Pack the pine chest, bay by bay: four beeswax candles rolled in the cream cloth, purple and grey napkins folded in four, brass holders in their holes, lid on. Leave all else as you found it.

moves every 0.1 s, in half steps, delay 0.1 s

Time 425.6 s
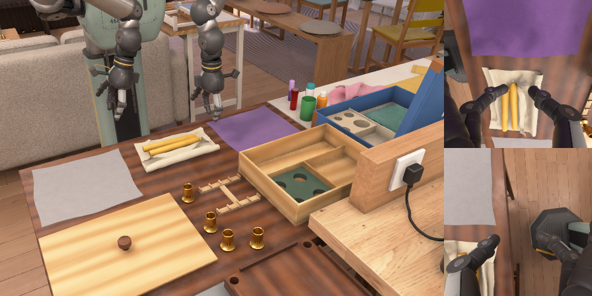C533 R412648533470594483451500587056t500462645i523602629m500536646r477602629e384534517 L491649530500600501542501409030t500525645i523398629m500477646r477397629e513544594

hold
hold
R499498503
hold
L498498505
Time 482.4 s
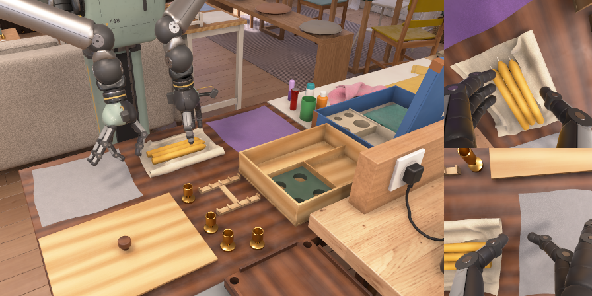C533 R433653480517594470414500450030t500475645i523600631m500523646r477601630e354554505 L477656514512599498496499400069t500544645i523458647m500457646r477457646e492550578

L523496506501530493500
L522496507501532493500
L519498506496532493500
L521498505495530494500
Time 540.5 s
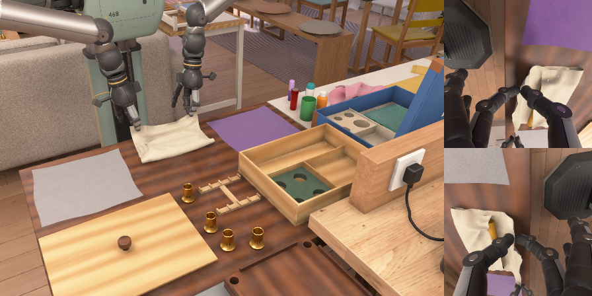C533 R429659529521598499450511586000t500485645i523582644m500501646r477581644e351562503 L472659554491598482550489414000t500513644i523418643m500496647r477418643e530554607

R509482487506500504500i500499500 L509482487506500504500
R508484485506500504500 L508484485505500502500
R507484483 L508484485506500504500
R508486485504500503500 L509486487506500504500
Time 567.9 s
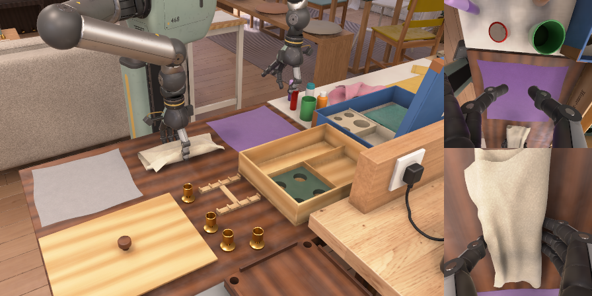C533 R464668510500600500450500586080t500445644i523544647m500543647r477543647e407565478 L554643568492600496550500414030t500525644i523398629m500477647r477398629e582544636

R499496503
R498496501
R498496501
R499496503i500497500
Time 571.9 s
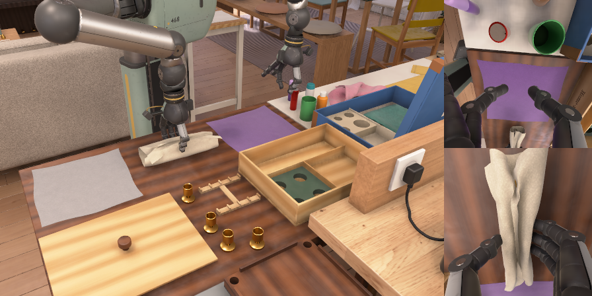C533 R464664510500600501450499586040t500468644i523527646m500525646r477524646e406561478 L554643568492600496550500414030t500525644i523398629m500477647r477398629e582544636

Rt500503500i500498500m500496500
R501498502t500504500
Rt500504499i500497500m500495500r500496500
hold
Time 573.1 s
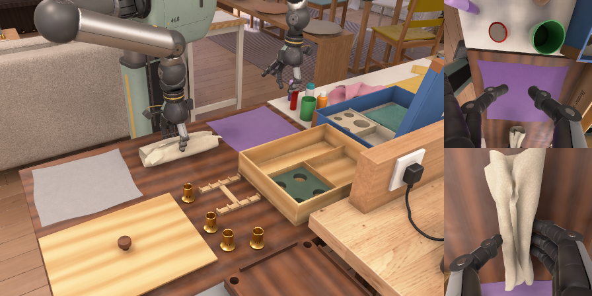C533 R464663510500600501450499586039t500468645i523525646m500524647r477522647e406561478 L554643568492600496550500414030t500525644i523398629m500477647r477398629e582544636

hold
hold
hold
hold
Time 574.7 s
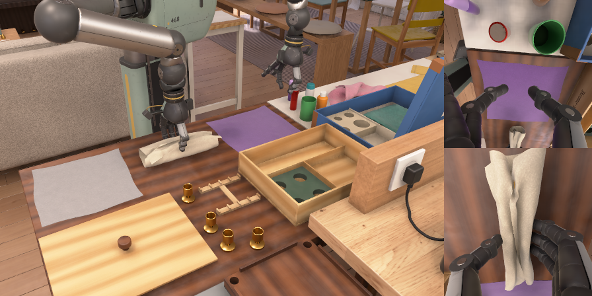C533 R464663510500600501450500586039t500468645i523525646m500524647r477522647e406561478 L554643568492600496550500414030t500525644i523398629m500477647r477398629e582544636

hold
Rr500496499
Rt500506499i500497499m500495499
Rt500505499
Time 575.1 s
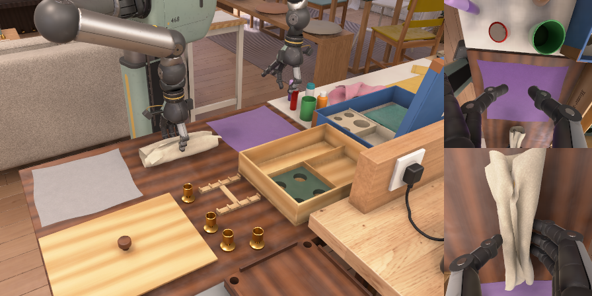C533 R464663510500600500450500586038t500468645i523525646m500524647r477522647e406561478 L554643568492600496550500414030t500525644i523398629m500477647r477398629e582544636

Rt500506499
Rt500505499i500498500
hold
hold
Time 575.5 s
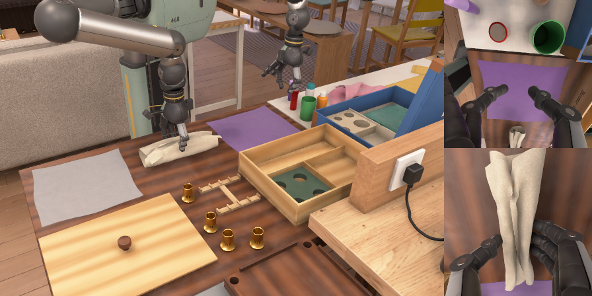C533 R464663510500600500450500586038t500468645i523525646m500524647r477522647e406561478 L554643568492600496550500414030t500525644i523398629m500477647r477398629e582544636

Rt500506499i500497500
Rt500507499i500496499m500494499
Rt500508499r500495499
hold
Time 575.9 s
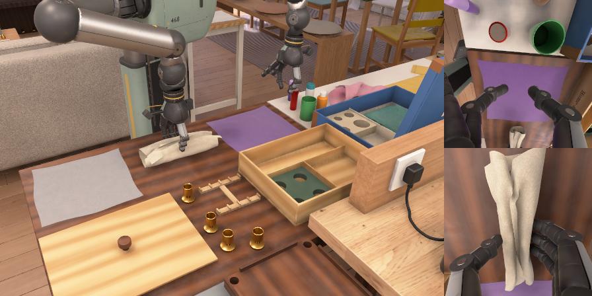C533 R464663510500600500450500586038t500468645i523525647m500524647r477522647e406561478 L554643568492600496550500414030t500525644i523398629m500477647r477398629e582544636

Rt500507499
Rt500505499i500498500m500495499r500496499
hold
Rt500506499
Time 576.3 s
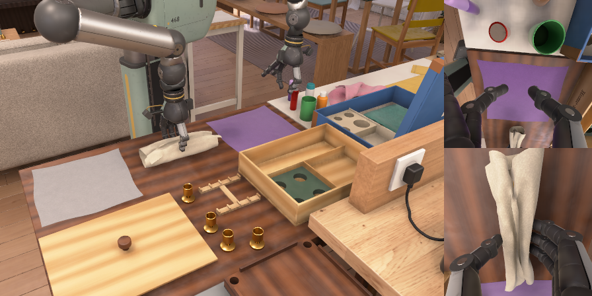C533 R464663510500600500450500586038t500468645i523525646m500524647r477522647e406561478 L554643568492600496550500414030t500525644i523398629m500477647r477398629e582544636

Ri500497499
hold
hold
hold
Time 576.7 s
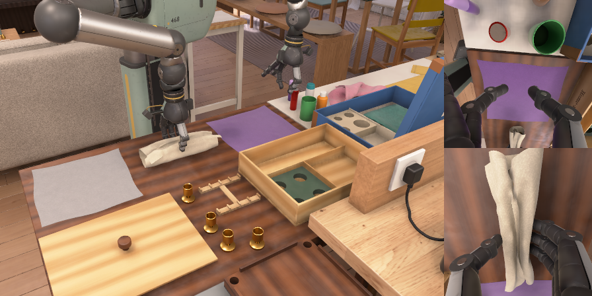C533 R464663510500600500450500586038t500468645i523524646m500524647r477522647e406561478 L554643568492600496550500414030t500525644i523398629m500477647r477398629e582544636

hold
hold
hold
hold
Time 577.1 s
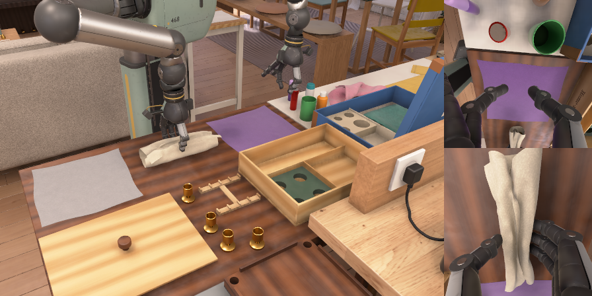C533 R464663510500600500450500586038t500468645i523524646m500524647r477522647e406561478 L554643568492600496550500414030t500525644i523398629m500477647r477398629e582544636

hold
hold
hold
R498500501
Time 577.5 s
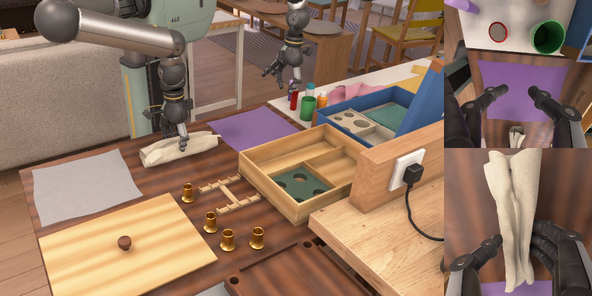C533 R464663510500600500450500586038t500468645i523524646m500524647r477522647e406561478 L554643568492600496550500414030t500525644i523398629m500477647r477398629e582544636

R498496501
R498494501
R499492503
R499490503
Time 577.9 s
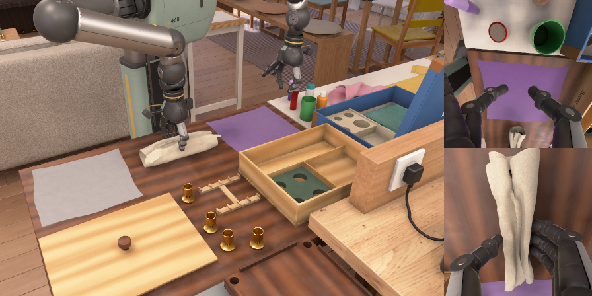C533 R464662510500600501450500586037t500469645i523524646m500523647r477522647e406561478 L554643568492600496550500414030t500525644i523398629m500477647r477398629e582544636

R499488503m500496499
R498488501t500505499i500498500m500496499r500496499
R498490501t500505499i500497500m500496499r500496499
R499492503t500505499i500497500m500496499
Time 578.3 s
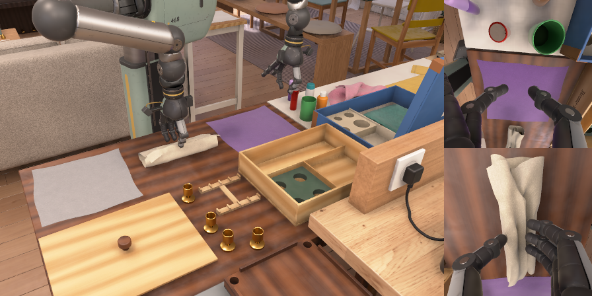C533 R464660510500600500450500586027t500474644i523522646m500518646r477518646e405560478 L554643568492600496550500414030t500525644i523398629m500477647r477398629e582544636

Ri500497500r500497500
R501496502t500499501i500502501m500505501r500506501
Rt500499502
hold
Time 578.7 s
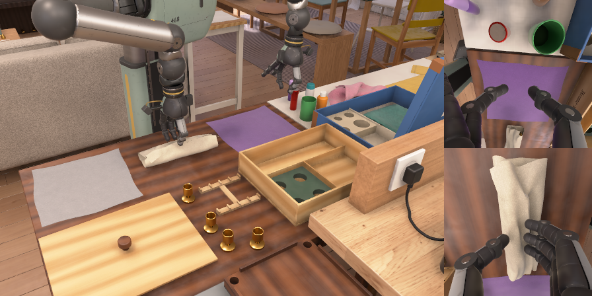C533 R464659510500600501450499586023t500477644i523520646m500518646r477517646e405559478 L554643568492600496550500414030t500525644i523398629m500477647r477398629e582544636

hold
hold
hold
Rm500501500
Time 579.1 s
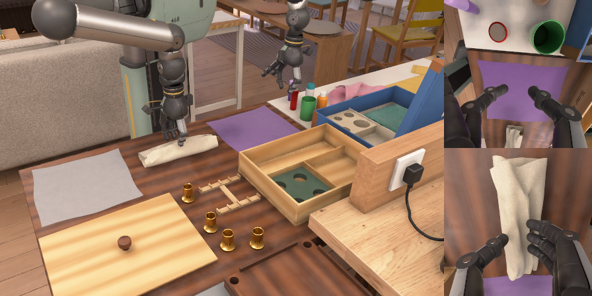C533 R464659510500600501450499586028t500476645i523522647m500521647r477522646e405559478 L554643568492600496550500414030t500525644i523398629m500477647r477398629e582544636

Rt500497500i500504500m500504500r500504500
R499498503t500493500i500508500m500508500r500508500
R499496503497500499500t500490500i500511500m500511500r500510500
R497494504t500488500i500512500m500512500r500512500
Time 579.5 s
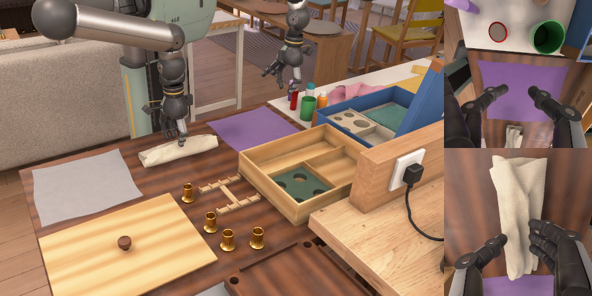C533 R464659510500600500450500586036t500473645i523526647m500526647r477526646e405559478 L554643568492600496550500414030t500525644i523398629m500477647r477398629e582544636

R497494504496500497500t500487500i500512500m500512500r500512500
R497494504t500487500i500512500m500512500r500512500
R497494504496500497500t500487500i500512500m500512500r500512500
R497494504495500498500t500487500i500512500m500512500r500512500
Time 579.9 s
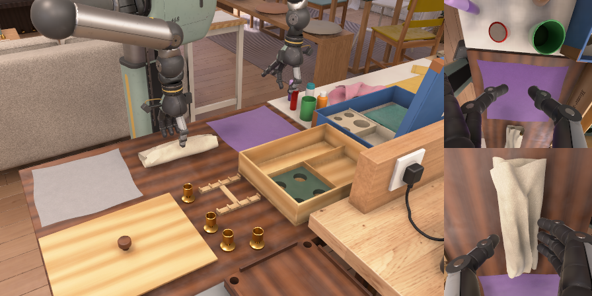C533 R464658510501600498450502586063t500459645i523540647m500540647r477540647e404559478 L554643568492600496550500414030t500525644i523398629m500477647r477398629e582544636

R498496505495500498500t500489500i500510500m500510500r500510500
R496498506496500497500
R496498506496500497500
R496498506495500498500
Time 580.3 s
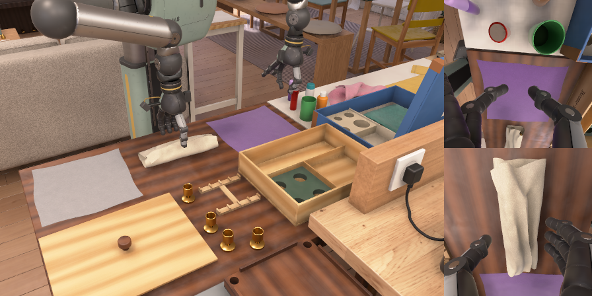C533 R463658511503600495450506586084t500449645i523551647m500550647r477550647e405559479 L554643568492600496550500414030t500525644i523398629m500477647r477398629e582544636

R496498506495500498500
R497498508496500497500
R500498509496500497500e495546496
R498498505496500497500e484578495
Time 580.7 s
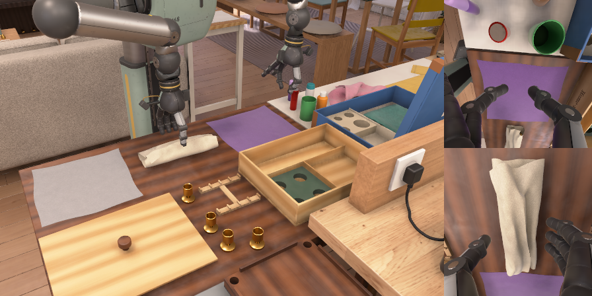C533 R463657512505599491450510586087t500447645i523551647m500551647r477551647e405559478 L554643568492600496550500414030t500525644i523398629m500477647r477398629e582544636

R496500500e483558497
hold
R499502503
R499502503
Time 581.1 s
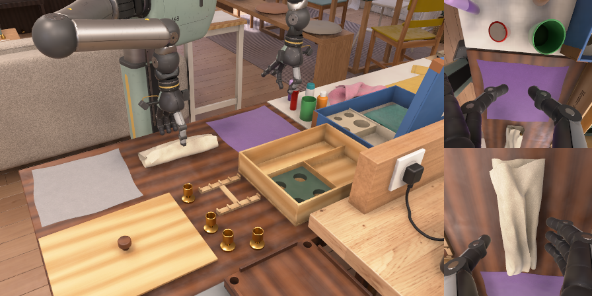C533 R463658512506599490450511586087t500447645i523552647m500551647r477551647e403570478 L554643568492600496550500414030t500525644i523398629m500477647r477398629e582544636

R499506503497500499500
R497510504
R498514505
R498518505
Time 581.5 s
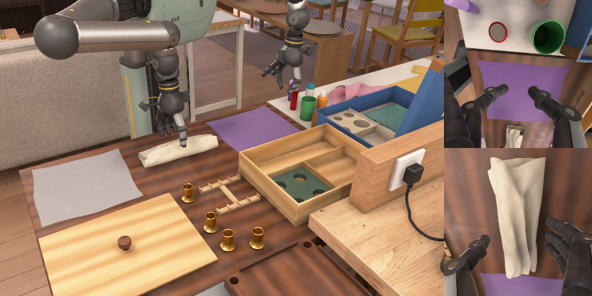C533 R462660512506599489450512586087t500447645i523552647m500551647r477551647e403571478 L554643568492600496550500414030t500525644i523398629m500477647r477398629e582543636

R499518503e504504498
R498518501e504498500
R498516501499502498500e503498501
R499514503e504498500
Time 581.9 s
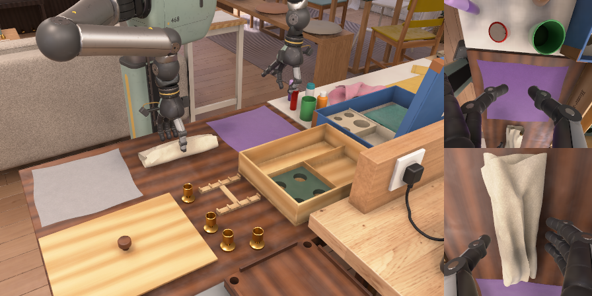C533 R462664512506599489450513586087t500447645i523552647m500551647r477551647e404572478 L554643568492600496550500414030t500525644i523398629m500477647r477398629e582544636

R499512503e505496497
R498510501e507492496
R501508502e508492498
R499506503e507494496
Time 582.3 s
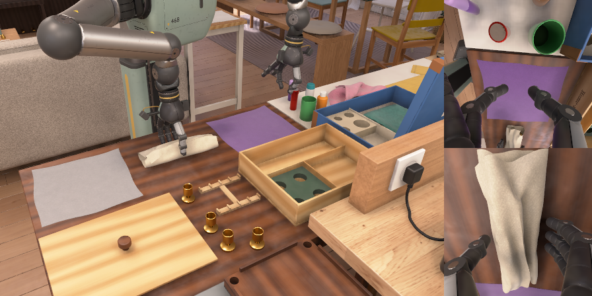C533 R462667512506599489451513586087t500447645i523552647m500551647r477551647e405571478 L554643568492600496550500414030t500525644i523398629m500477647r477398629e582544636

Re505494497
R498500501
R500500500
hold
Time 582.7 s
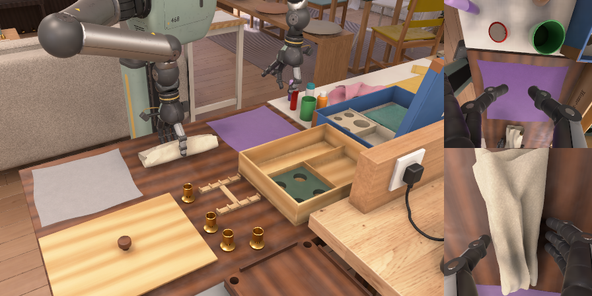C533 R462668512507599489451513586087t500447645i523552647m500551647r477551647e406570477 L554643568492600496550500414030t500525644i523398629m500477647r477398629e582544636

hold
hold
R499498503497500499500t500504500i500497500m500497500r500496500
Rt500508500i500494500m500493500r500493500e508496498
R498498501t500511500i500491500m500490500r500490500
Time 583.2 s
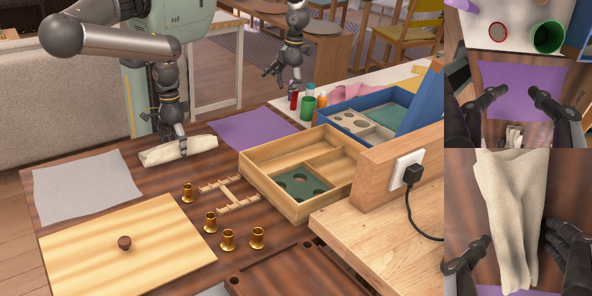C533 R462668512507599488451514586085t500448645i523550647m500550647r477550647e406570477 L554643568492600496550500414030t500525644i523398629m500477647r477398629e582544636

R500498500499500498500t500510500i500489500m500489500r500489500
R500500500497500499500i500488500m500488500r500488500
Rt500505500i500488500m500488500r500488500
R500498500t500505500i500488500m500488500r500488500
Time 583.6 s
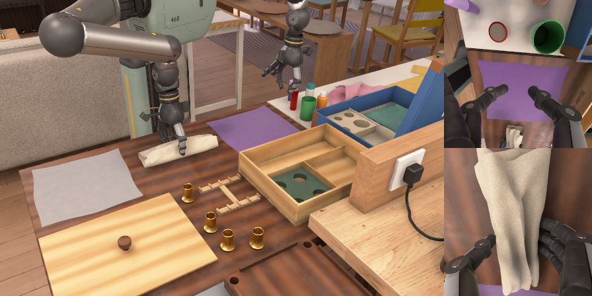C533 R463668512507599487451515586062t500458645i523538647m500538647r477537647e407569477 L554643568492600496550500414030t500525644i523398629m500477647r477398629e582543636

R500498500t500507500i500488500m500488500r500488500
R500498500t500510500i500494500m500495500r500495500
R498498501503500501500t500500499i500494500m500494500r500495500
R500498500505500502500i500493499m500494499r500494499
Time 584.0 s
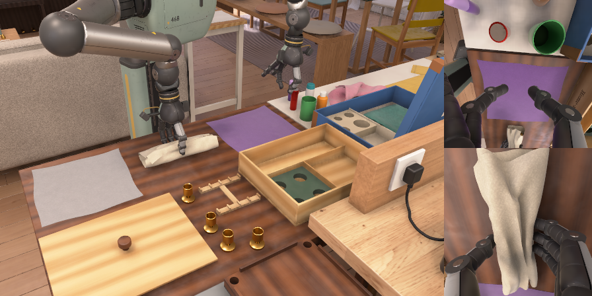C533 R463667512507599486451515586054t500459646i523530647m500530647r477529647e407569477 L554643568492600496550500414030t500525644i523398629m500477647r477398629e582543636

R500500500506500504500t500503499i500496499m500497499r500497499
R502498499506500504500t500508499i500497499m500497499r500497499
R502498499506500504500
R502498499i500497499
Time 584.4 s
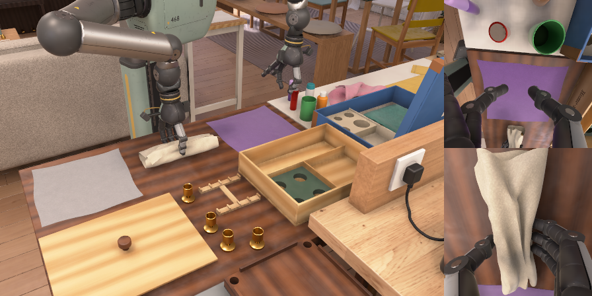C533 R463667511505599491450510586052t500458645i523528647m500528647r477527647e406569477 L554643568492600496550500414030t500525644i523398629m500477647r477398629e582543636

R502498499504500503500m500497499
R501498497506500504500
R501496497506500504500
R501496497504500503500
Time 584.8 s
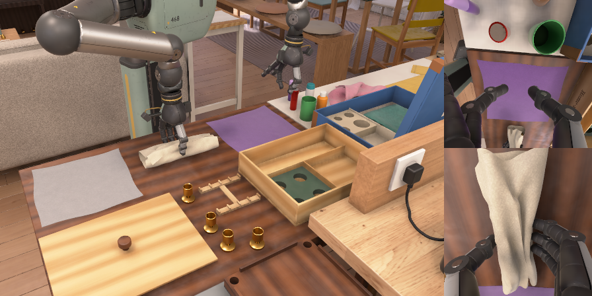C533 R463666511503600495450506587051t500459645i523529647m500528647r477527647e405568478 L554643568492600496550500414030t500525644i523398629m500477647r477398629e582543636

R501498497504500503500
R502498499505498502500m500497500
R502498499505498502500
R502498499504500503500r500497500
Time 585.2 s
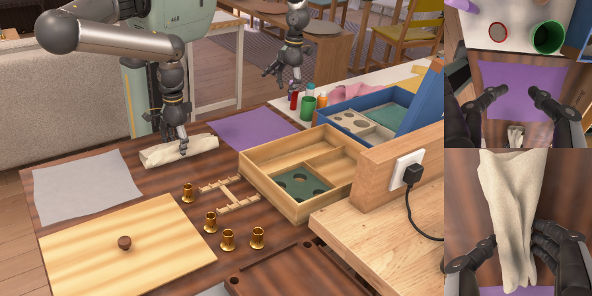C533 R463666510501600499450502586049t500461645i523528647m500528647r477527647e405568478 L554643568492600496550500414030t500525644i523398629m500477647r477398629e582543636

R501498497i500496499m500496499
R501498497501500502500t500506499r500496499
R502498499503500501500t500507499i500495499m500495499
R502498499t500508499r500495499
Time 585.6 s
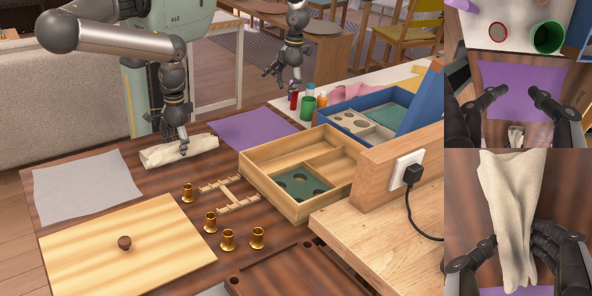C533 R464666510499600500450499586048t500461644i523527646m500527646r477527647e405567478 L554643568492600496550500414030t500525644i523398629m500477647r477398629e582543636

R501500497t500507500i500496500m500496500
R499500498501500502500t500506500i500496500m500496500r500496500
R500500500
Rt500506499i500495499m500495499r500495499
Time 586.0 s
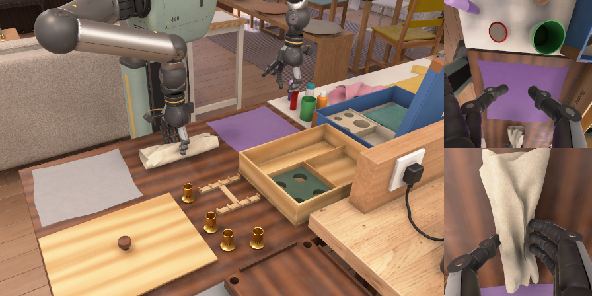C533 R464665509499600502450498587041t500466644i523524646m500524647r477524646e405567478 L554643568492600496550500414030t500525644i523398629m500477647r477398629e582543636

Rt500507499m500495499
Rr500495499
Rm500495499
Rt500508499i500494499m500494499r500494499
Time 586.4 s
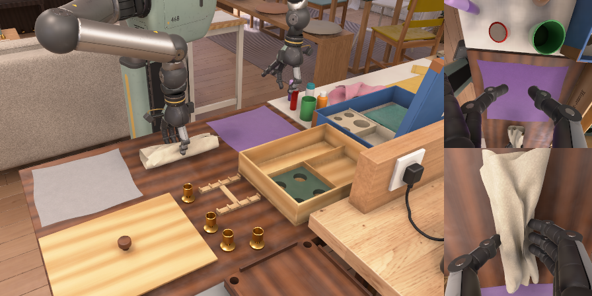C533 R464665509499600502450498586040t500466645i523524646m500524647r477524646e405567478 L554643568492600496550500414030t500525644i523398629m500477647r477398629e582543636

R499500498503500501500t500512498i500493499m500492499r500492499
R501500497504500503500m500492498r500492498
R501500497504500503500t500512497i500492498m500492498r500492498
R501500497506500504500t500511497i500493498m500492498r500492498
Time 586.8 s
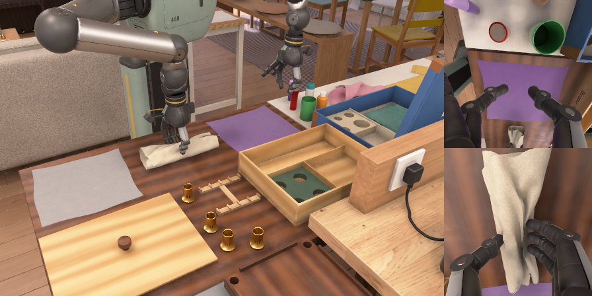C533 R464665509498600504450495586033t500470644i523520646m500521646r477520646e405567478 L554643568492600496550500414030t500525644i523398629m500477647r477398629e582543636

R501500497506500504500t500510498i500494499m500493499
R500498500506500504500i500495500m500493499r500495500
R500498500505500504500t500507499i500495500r500495500
R502498499504500503500t500508498i500494499m500494499
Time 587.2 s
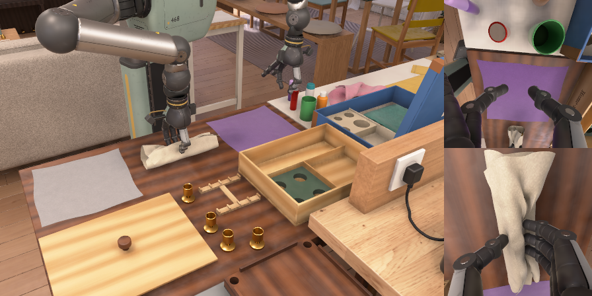C533 R465665508495600509450490586021t500476643i523516646m500515645r477515645e405567478 L554643568492600496550500414030t500525644i523398629m500477647r477398629e582543636

R500498500t500508498r500494499
R499500498i500494498
R500500500501500502500t500509498m500494498r500494498
Ri500494498
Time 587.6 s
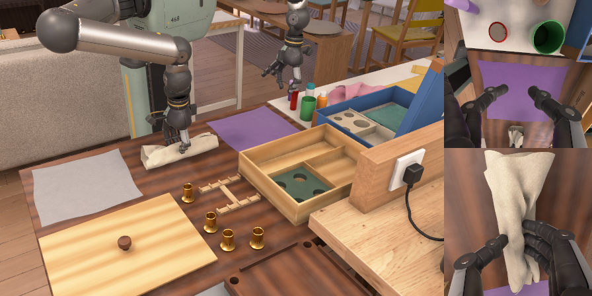C533 R465665507494599510450488586020t500476643i523515646m500514646r477514646e406567478 L554643568492600496550500414030t500525644i523398629m500477647r477398629e582543636

R500500500500500500500
R498500501i500493498m500494498r500494498
hold
hold
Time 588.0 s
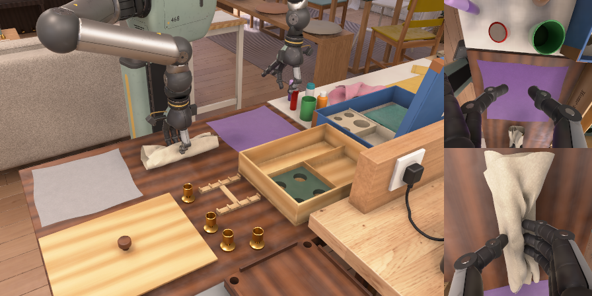C533 R465665507494599510450488586020t500476644i523515646m500514646r477514646e406567478 L554643568492600496550500414030t500525644i523398629m500477647r477398629e582543636

Rm500494498
hold
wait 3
Rt500510497r500494498
hold
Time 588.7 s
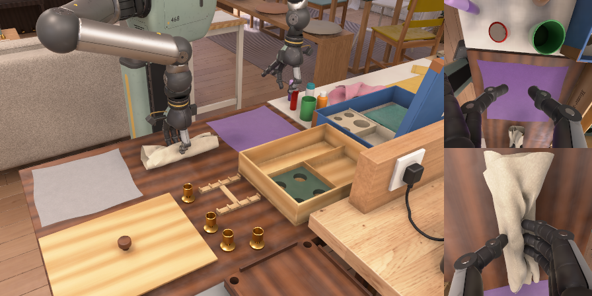C533 R465665507494599510450488586020t500476644i523514646m500514646r477514646e406567478 L554643568492600496550500414030t500525644i523398629m500477647r477398629e582543636

hold
R499498503
R499496503
R499494503499500498500
R498492501497500499500
